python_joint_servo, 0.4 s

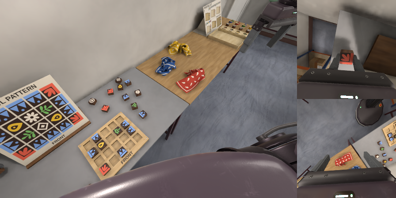R joints -3 143 -5 90 -80 53 94, 396 -498 1283, 0 0 -100, 0 100 0, 110. L joints 72 70 -111 46 -57 20 -67, 388 664 852, 0 0 -100, 64 -77 0, 39. Torso joints 814. Base. Camera 126 -19 1515, 56 -17 -81, -28 -96 0
right.servo_j([-0.057, 2.496, -0.085, 1.563, -1.400, 0.925, 1.635])
right.gripper.move(0.110)
left.servo_j([1.261, 1.216, -1.933, 0.796, -1.001, 0.354, -1.174])
left.gripper.move(0.039)
torso.move(0.814)
base.move(0.000, 0.000, 0.000)

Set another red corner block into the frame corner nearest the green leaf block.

right.servo_j([-0.059, 2.496, -0.085, 1.561, -1.399, 0.926, 1.635])
left.servo_j([1.317, 1.500, -1.854, 1.275, -1.052, 0.130, -0.946])
left.gripper.move(0.029)
